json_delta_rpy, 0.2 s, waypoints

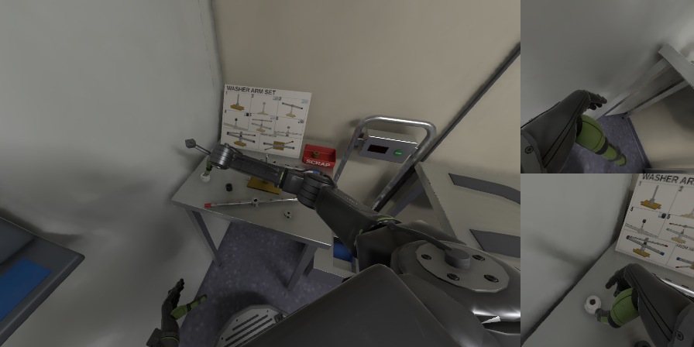R 662 -56 911, 26 43 -86, 85 -53 -1, 27, tips 15 18 125, 15 76 125, 6 44 74, -10 40 66, -22 39 60. L 321 131 685, 51 -76 -41, -75 -62 23, 96, tips 15 12 123, 21 -106 124, 4 -106 125, -13 -107 122, -28 -104 102. Base. Head -24 45. Camera 95 -33 1415, 64 -29 -71, -41 -91 0

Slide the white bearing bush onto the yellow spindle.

{"right": {"position": {"x": 0.8, "y": 4.5, "z": -6.3}, "rotation": {"roll": 0.0, "pitch": 0.1, "yaw": -0.4}, "thumb": {"thumb_x": 0.1, "thumb_y": -0.8, "thumb_z": 0.0}, "index": {"index_x": 0.0, "index_y": 1.4, "index_z": -0.1}, "middle": {"middle_x": 0.0, "middle_y": -0.3, "middle_z": -1.4}, "ring": {"ring_x": -0.1, "ring_y": 0.4, "ring_z": -0.8}, "little": {"little_x": 0.3, "little_y": 0.2, "little_z": -0.6}}, "left": {"position": {"x": 0.0, "y": 0.3, "z": -0.1}, "rotation": {"roll": -0.4, "pitch": -0.5, "yaw": 0.2}}, "base": {"forward": 0.4, "left": -0.1, "turn_left": 0.0}, "head": {"pan": 0.1, "tilt": -0.1}}
